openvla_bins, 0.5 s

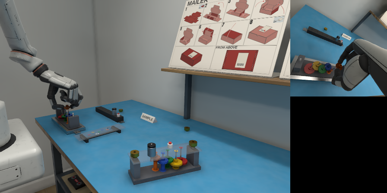R -351 60 959, 5 97 25, 95 -12 29, 10, tips 25 44 154, 25 86 157, 9 63 92, -14 60 82, -31 58 74. Base. Camera 361, -1 -97 -23

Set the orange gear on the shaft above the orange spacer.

128 138 133 127 128 126 0 128 128 128 128 128 128 128 128 128 128 128 128 128 128 128 128 128 128
